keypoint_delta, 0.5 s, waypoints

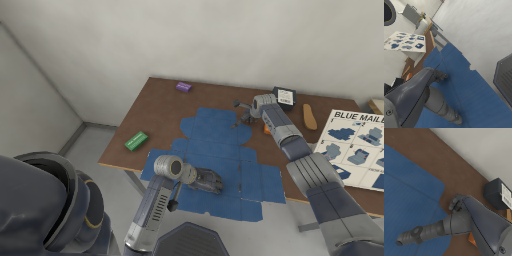R 281 642 521, -6 98 -20, 25 21 95, 90, tips 86 -23 93, 23 80 105, 5 84 111, -13 78 106, -32 69 91. L 48 642 201, 4 98 17, -99 1 16, 96, tips 15 12 123, 21 -106 124, 4 -107 125, -13 -107 122, -28 -105 102. Base. Camera 1437, 0 79 62, 100 0 0

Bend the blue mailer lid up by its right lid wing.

R498500489501502503499500495t500500500i500500500m500500500r500500500 L500505501499499500499499500t500500500i500499500m500500500r500500500l500500500 B500500500
